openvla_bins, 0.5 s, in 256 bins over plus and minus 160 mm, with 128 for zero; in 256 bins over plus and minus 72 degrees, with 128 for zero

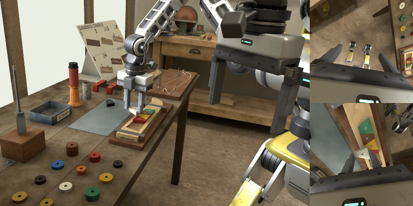R -71 14 930, -7 92 38, 88 24 -42, 41. L 139 10 431, -7 92 37, -58 -34 74, 110. Camera 439, 7 -92 -37

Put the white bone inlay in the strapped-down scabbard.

137 148 93 129 113 121 72 128 128 128 128 128 128 255
